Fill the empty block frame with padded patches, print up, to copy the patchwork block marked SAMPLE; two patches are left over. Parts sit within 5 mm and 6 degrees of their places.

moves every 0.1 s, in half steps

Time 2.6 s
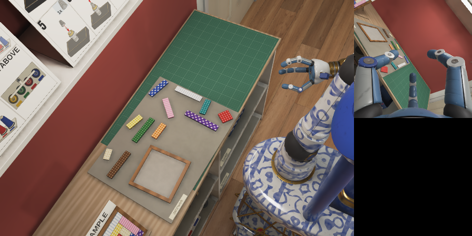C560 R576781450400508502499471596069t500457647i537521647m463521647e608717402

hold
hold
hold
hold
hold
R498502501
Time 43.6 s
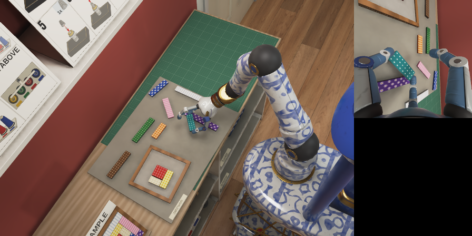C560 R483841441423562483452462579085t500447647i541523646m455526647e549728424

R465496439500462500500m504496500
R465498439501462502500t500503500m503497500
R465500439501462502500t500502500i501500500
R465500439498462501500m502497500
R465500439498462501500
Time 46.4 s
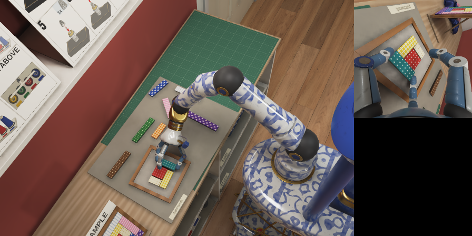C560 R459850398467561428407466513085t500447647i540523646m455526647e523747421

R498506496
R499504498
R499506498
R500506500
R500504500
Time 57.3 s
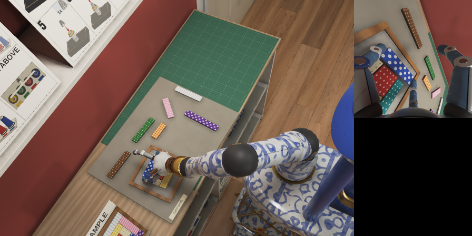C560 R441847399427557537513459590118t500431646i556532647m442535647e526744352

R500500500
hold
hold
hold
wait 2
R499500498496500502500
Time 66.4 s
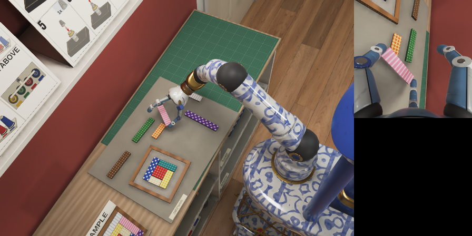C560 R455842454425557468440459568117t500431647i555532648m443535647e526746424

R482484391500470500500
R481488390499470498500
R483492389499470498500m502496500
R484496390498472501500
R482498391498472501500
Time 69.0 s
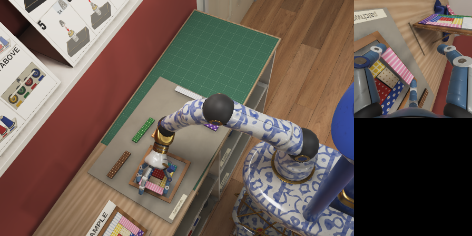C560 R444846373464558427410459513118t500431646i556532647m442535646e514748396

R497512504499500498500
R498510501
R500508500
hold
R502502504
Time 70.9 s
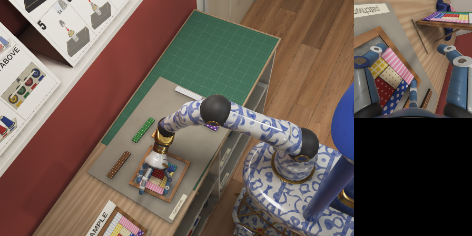C560 R444850374464558426409460513118t500431646i556532647m442535646e512751397

R500492500t500498500i502501500m498501500
R500488500t500498500i503502500m498501500
R500482500t500496500i505503500m496502500
R500476500t500495500i507504500m494503500
R501472502t500497500m496502500
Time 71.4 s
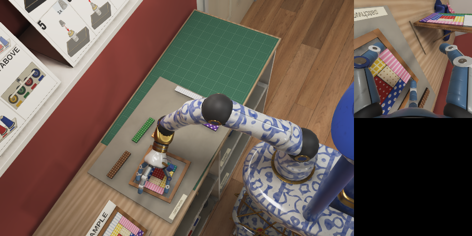C560 R444846374464558427409460513129t500426646i561535647m437537646e514748397

R501474502
R500478500i502501499
Rm500499500
R500496500
hold
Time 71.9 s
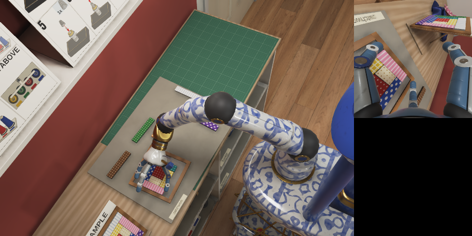C560 R444842374464558427409460513134t500425646i565537646m435538646e515746396

hold
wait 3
R504494507500502500500t500506500i494497500m506497500
R509488516500506500500t500512500i490494500m510494500
R515486533500514500500t500512500i489494500m511494500
R521488552500524500500t500508500i489494500m511494500
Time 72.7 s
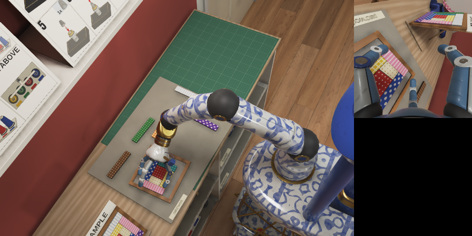C560 R446840379459558429410460519111t500436646i555532646m445532646e518743397

R529494571502532499500t500505500i489494500m511493500
R537496580502536499500t500504500i489494500m511493500
R539498586502538499500t500505500i489494500m511494500
R539498588502540499500t500507500i489494500m511494500
R539500588502540499500t500509500i490494500m511494500
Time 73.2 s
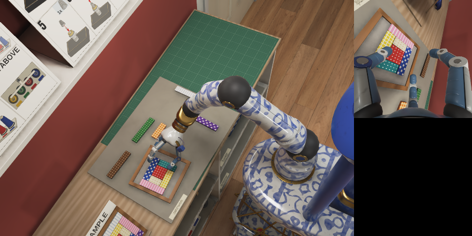C560 R454839402438558448422460548081t500445646i539523646m461523646e526736403

R539500588501538497500t500510500i490494500m510494500
R537502589501540497500t500509500i490494500m510494500e520488512
R538504587502540499500t500511500i496498500m504498500
R538504587502540499500t500512500i496498500m504498500
R539502588502540499500t500512500i497498500m502498500
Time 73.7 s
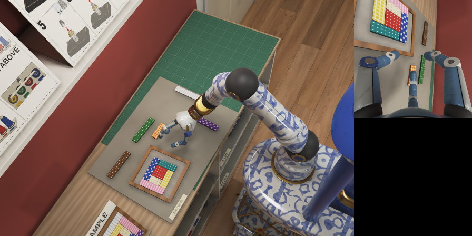C560 R464840426424559473443460572055t500461647i530517646m471517646e531732407

R536504587501540497500t500502499i496497499m504497499
R536504587501540497500t500512496i481489493m519489493
R536506587502540499500t500504500i499500500m501500500e504500512
R536506587502540499500t500511498i489494496m511494496e501502511
R536508587502540499500t500498502i509505503m491505503e501504511
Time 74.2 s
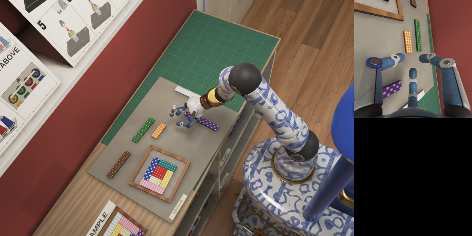C560 R473841450420560501471461587031t500473645i519511644m481511644e534732412

R537508589501540497500e500506513
R537508589501540497500t500496502e498506513
R536510587501540497500
R535512586502540499500
R535514581502538499500
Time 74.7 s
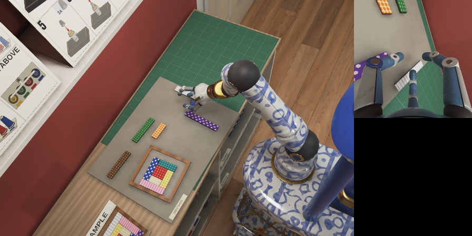C560 R483844474426561529503461592046t500469647i527516646m473515646e533734416

R529514571502534499500
R522514558501526497500
R514514538501518497500e484516504
R509512520500512500500
R502508508
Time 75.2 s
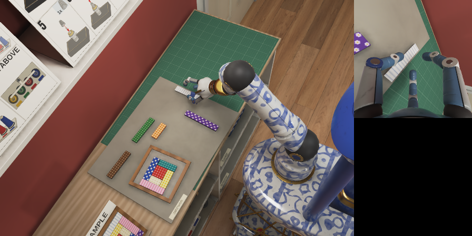C560 R488848485433562541519461590046t500469647i527516646m473515646e531738419

hold
R500500500
hold
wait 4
R492502507
R485508510
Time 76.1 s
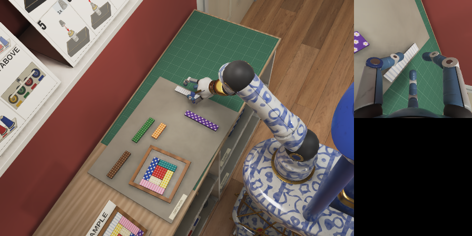C560 R487848486433562541520461590046t500469647i527516646m473515646e530739419

R483518514
R483526514498500501500
R489524508
R496518502
R502510499
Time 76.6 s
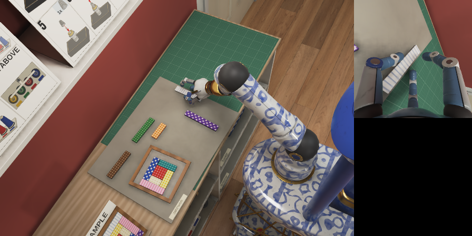C560 R483853488433562541520462590046t500469647i527516646m473515646e527744422

R502506499
R498502496
R496500493
R493500492
R495500491
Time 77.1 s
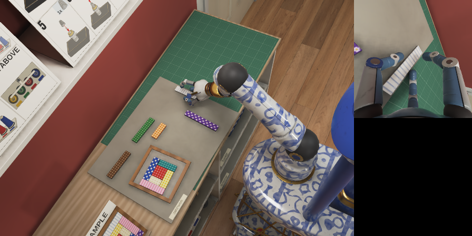C560 R483854487433562541520462590046t500469647i527516646m473515646e526744422

R496502493
R498504496
hold
hold
hold
R500502500498500501500t500505500i496498500m504498500
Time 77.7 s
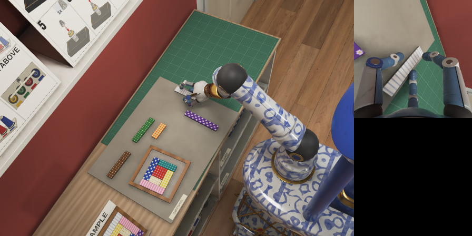C560 R482855486433562541520462590046t500469647i527516646m473515646e526745422

R501506502i491495500m508495500
R501506502498500501500t500505500m505497500
R500506500t500505500i496498500m504498500
Rt500501500m501500500
Rt500502499i497498499m504497499
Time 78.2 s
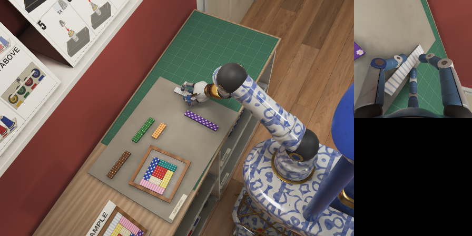C560 R482856486432562540520463591031t500477646i520511646m480513646e525745423

hold
Rt500502500i496498499
Rt500502500i498499499
hold
R501500502
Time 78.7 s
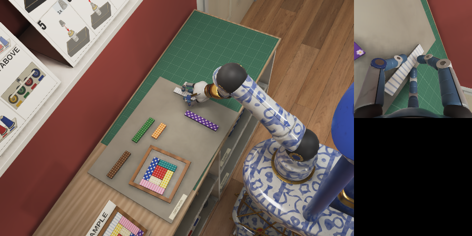C560 R482856486432562540520463591027t500477646i516509645m481512646e525745423

R500492500m503496499
R500482496500498500500e505488488
R498468479500490500500
R494462460500482500500
R490464439501472497500t500504499i499500500
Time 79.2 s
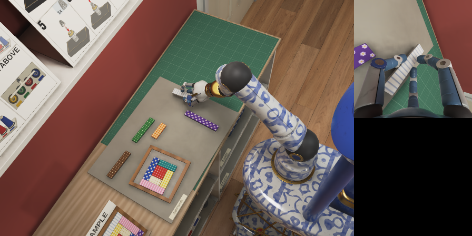C560 R482849480429562534512463592027t500476646i516509645m481512646e529741420

R488472427501466497500
R485480422499464498500
R487484421499462498500e512480484
R487488421501462497500e508484482
R486490419501462497500e509486484
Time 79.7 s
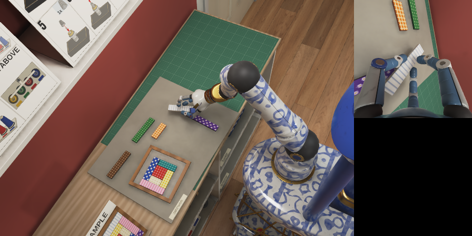C560 R478845459424564511481461590026t500477646i515509645m481512647e533734415

R488492418501460497500e509488486
R487492421499460498500e506490486
R486494419499462498500e503492485
R486496419501462497500
R487496421502462499500
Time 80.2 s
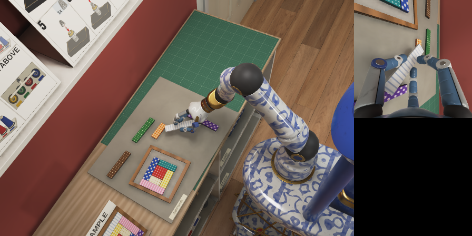C560 R475843438426565486451461578026t500477646i515509645m481512647e535731410

R487496421502462499500
R487498421501462497500
R487498421501462497500
R487500421502462499500
R487500421502462499500t500503499m502495498
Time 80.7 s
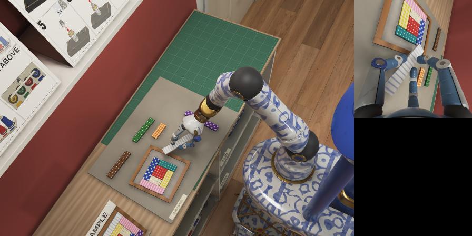C560 R472843416435567464428460557026t500477646i515509645m481512647e534730406

R487502421502462499500e483506477
R487504421502462499500
R487506421502462499500
R487506421502464499500
R488508423502464499500
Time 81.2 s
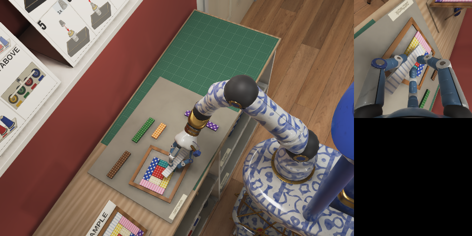C560 R469845394451569446413460529026t500477647i515509645m480511646e530731400

R487510425502464499500
R489514438500470500500
R491516450500476500500
R495516466500484500500
R498514480500492500500
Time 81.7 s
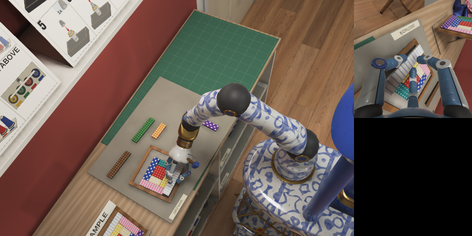C560 R467849380464569438408461509026t500477647i515509645m480511646e525735396

R499508494
hold
hold
R500500500
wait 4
R500502504500496500500
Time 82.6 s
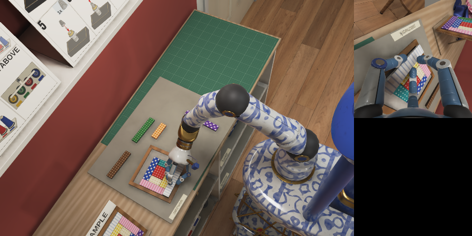C560 R467850380464569437409460508026t500477647i515509645m480511646e524736396

R499506507500494500500
R498508508
R497508504
R498506501
R496506502
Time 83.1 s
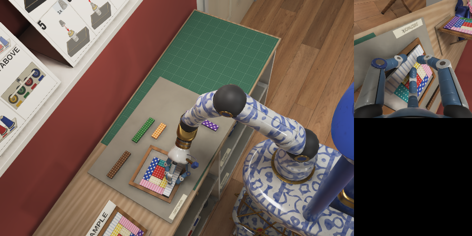C560 R466852381466569436408460506026t500477647i515509645m480511646e522738397

R498506501
R499506498
R500506496
R499504494
hold
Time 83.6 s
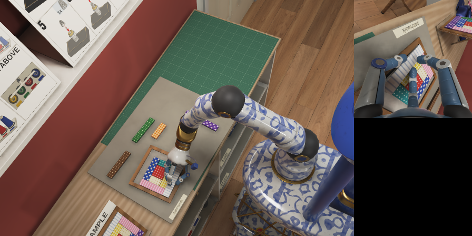C560 R466853381466569436408460506026t500477647i515509645m480511646e521739397

R499500498
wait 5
Rt500501499m502498499
R500498500t500499500m501500500
R500496500i501501500m499500500
R500492500t500499500i502501500m498501500
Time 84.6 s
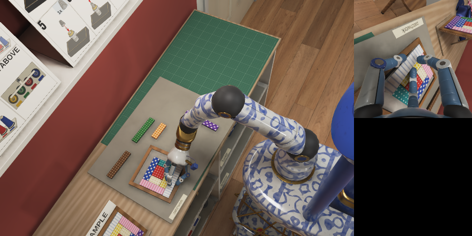C560 R466853381466569437408460506028t500475647i515509645m480512646e521739397

R500488500t500498500i503502500m497501500
R500482500t500497500i503502500m497501500
R500476500500498500500t500494500i508504501m495503500
R500472500i508504501
R500474500i507504501m496502500
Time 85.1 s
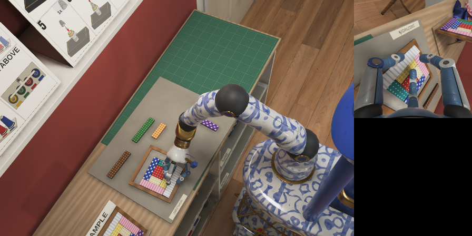C560 R466848380466569436408460505041t500470647i522513645m475514646e524736396

R503480501i504502501m498501500
R501488502i503501501
hold
hold
hold
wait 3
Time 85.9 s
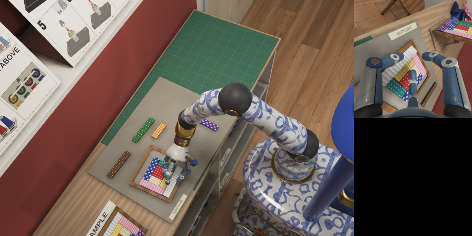C560 R466845381466569436408460505046t500469647i527515647m473515646e526734396

R501506497
R500516496
R500526496
R501530497
R504526498
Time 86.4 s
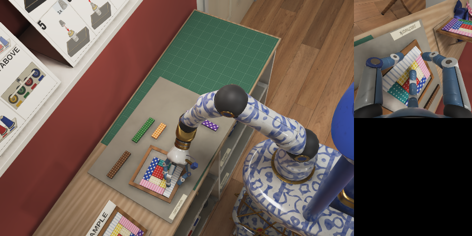C560 R466851380466569436408461505046t500469647i527515647m473515646e523737396

R504518498
R504508498
R505502497
R505498497
R505498497
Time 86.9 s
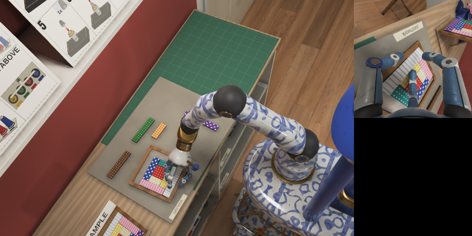C560 R467852379466569436408460505046t500469647i527515647m473515646e522738397

hold
hold
R498496501
R496492502
R496480502
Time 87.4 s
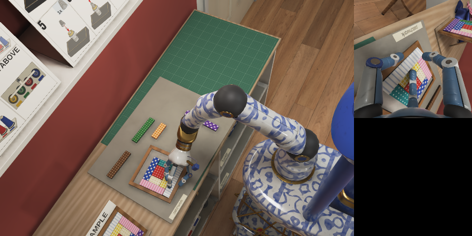C560 R467851379466569436408461505046t500469647i527515647m473515646e523738397

R498472501
R500468500
R500472500
R500482500
hold
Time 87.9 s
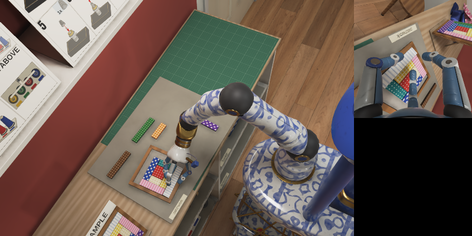C560 R467845379466569436408460505046t500469647i527515647m473515646e527734396

hold
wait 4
R498508501
R496518502e485512497
R496528502
R498532501
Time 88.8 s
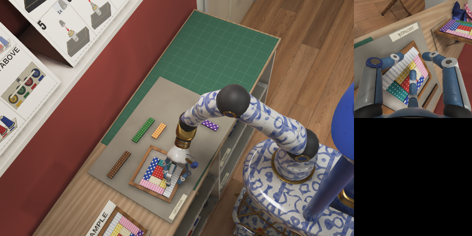C560 R466848379467569436408461505046t500469647i527515647m473515646e524736395

R501526502
R503516501
R504508498
R504502498
R505500497
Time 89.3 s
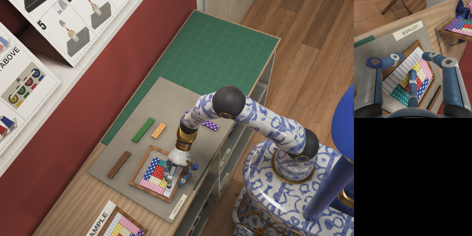C560 R467852379466569436408460505046t500469647i527515647m473515646e522738396

R505498497
R504500498
R502500499
R498496501
R496490502
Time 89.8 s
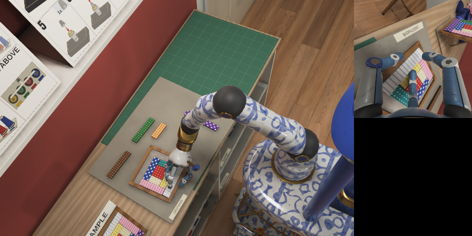C560 R467852379466569436408460505046t500469647i527515647m473515646e522738396

R496480502
R498472501
R500468500
R501472502
R500482500
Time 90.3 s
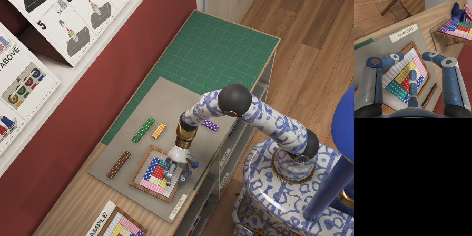C560 R467846379466569436408460505046t500469647i527515647m473515646e526734395

R500494500
hold
hold
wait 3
R499492503
R495482512
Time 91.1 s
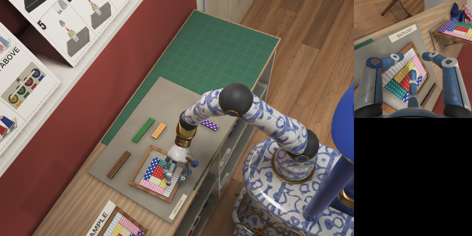C560 R467844380466569436408461505046t500469647i527515647m473515646e527733395

R485478531498502501500
R474482553496506502500
R461488575496508500500
R455492590496508500500
R453498598496508500500
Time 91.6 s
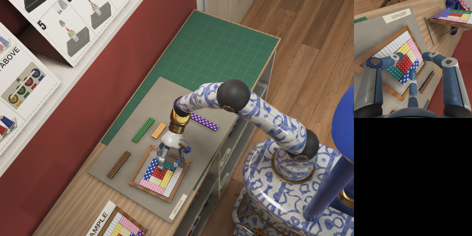C560 R459840395463568436409461510046t500469647i527515647m473515646e524737401

R453502598495508503500
R453504598495508503500
R451508599496508502500
R451510599496510502500
R453512598495510503500
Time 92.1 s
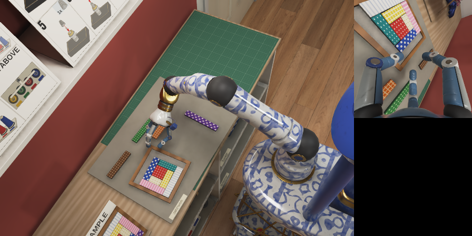C560 R446841420459565436410461518046t500469647i527515647m473515646e517751415

R455514597495508503500
R456518592496508502500
R462520577496508502500
R469520560496508502500
R480518538
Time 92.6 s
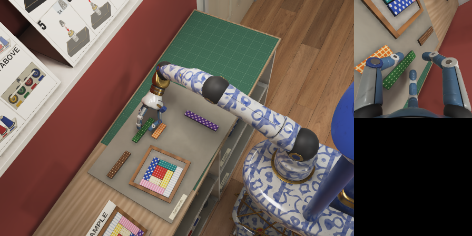C560 R436846442456562435411462524046t500469647i527515647m473515646e514771429

R488516520
R495510507
hold
hold
R500498500
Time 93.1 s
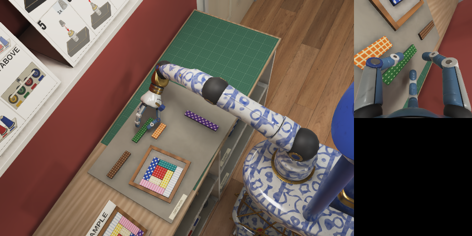C560 R435848444455562436411461525046t500469647i527515647m473515646e514775431

hold
hold
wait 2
R497506495
R493512492
R493524492499500498500
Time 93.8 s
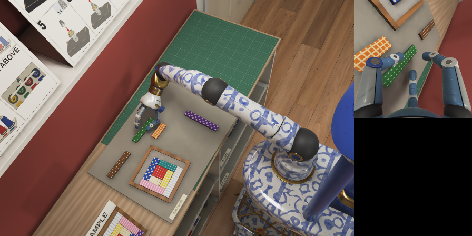C560 R434850443455562436411461525046t500469647i527515647m473515646e513775430

R497528495
R498526496
R499518498
R500510500
R500508500
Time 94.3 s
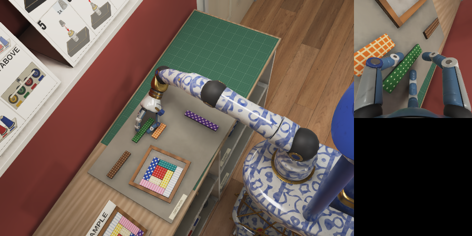C560 R433855443455562436411462525046t500469647i527515647m473515646e512780431

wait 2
R500502500
hold
Rt500502500i497499500m502499500
R500504500499500498500t500504500i495498500m504497500
R500506500t500504500
R500506500497500499500t500504500i496497500m503497500
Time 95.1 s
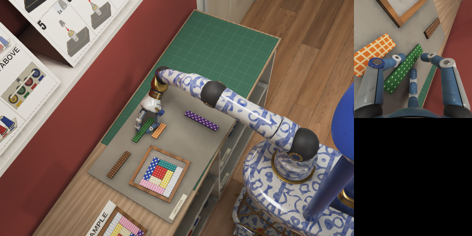C560 R433856443455562435411463526037t500474646i523514647m478514646e512781431

R500506500t500504500i496497500m503497500
Ri496497500m503497501
Rt500500501i498499499m500498500
Rt500501499i497498498m502497498
Rm502497498
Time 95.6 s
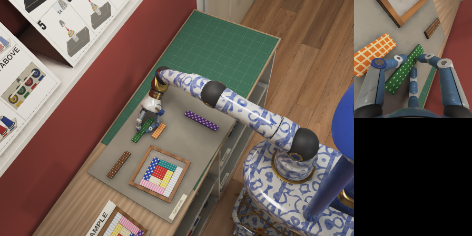C560 R434856443456561435411463526029t500477646i518510645m481513646e512782432

Rt500503499i496498499m503496498
Rm503497500
R500500500
R500492500
R501480497500502500500
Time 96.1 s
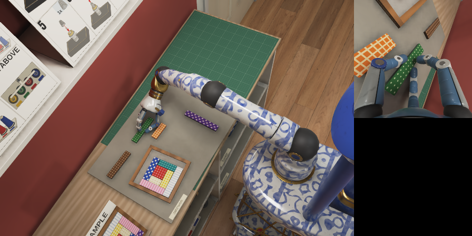C560 R433855443455561435411463526026t500478646i515509645m481513647e512781431

R508466489500510500500
R515458481500520500500
R523460472498528501500m502496498
R529470466497534499500
R530478463497536499500
